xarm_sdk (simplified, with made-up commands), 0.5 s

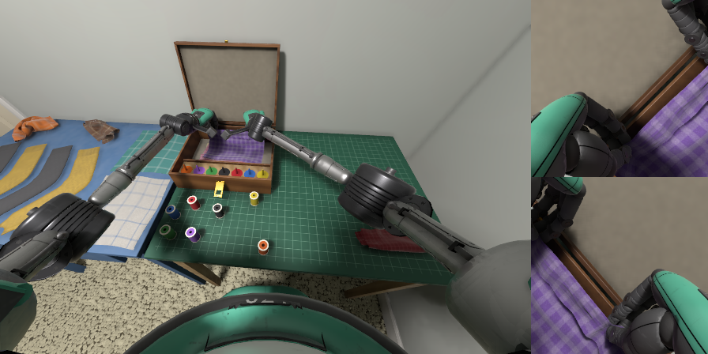R 699 56 96, 41 0 -91, 88 25 40, 0, tips 15 39 125, 21 52 126, 4 50 125, -12 47 122, -28 49 109. L 716 215 92, 40 -4 -91, -87 29 -40, 0, tips 16 -43 123, 21 -57 125, 5 -55 124, -13 -51 122, -28 -53 109. Base. Head 0 48. Camera 108 0 549, 61 0 -79, 0 -100 0
right.set_servo_cartesian([698.9, 56.4, 96.0, 156.6, 5.8, 103.3])
right.set_gripper_position(0)
right.move_thumb(15.3, 38.9, 124.5)
right.move_index(20.8, 52.3, 126.2)
right.move_middle(4.0, 50.3, 125.0)
right.move_ring(-12.4, 46.6, 121.6)
right.move_little(-27.7, 48.8, 108.9)
left.set_servo_cartesian([715.7, 215.0, 91.8, -156.6, 4.8, -106.2])
left.set_gripper_position(0)
left.move_thumb(16.2, -42.7, 123.1)
left.move_index(21.3, -56.9, 125.0)
left.move_middle(4.5, -55.1, 124.3)
left.move_ring(-12.5, -51.1, 121.8)
left.move_little(-27.7, -53.4, 109.3)
base.move(0.0, 0.0, 0.0)
head.move(0.0, 48.1)

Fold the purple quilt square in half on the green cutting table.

right.set_servo_cartesian([704.9, 56.0, 83.5, 155.5, 6.0, 103.2])
right.move_thumb(16.2, 48.7, 121.6)
right.move_index(20.3, 45.2, 123.4)
right.move_middle(4.3, 48.9, 124.5)
right.move_ring(-12.4, 46.5, 121.6)
right.move_little(-27.6, 48.7, 108.9)
left.set_servo_cartesian([721.9, 214.3, 80.6, -155.5, 5.1, -106.1])
left.move_thumb(16.1, -46.4, 121.8)
left.move_index(20.5, -54.0, 123.6)
left.move_middle(4.5, -54.7, 124.3)
left.move_ring(-12.5, -51.0, 121.8)
base.move(-0.1, 0.3, 0.0)
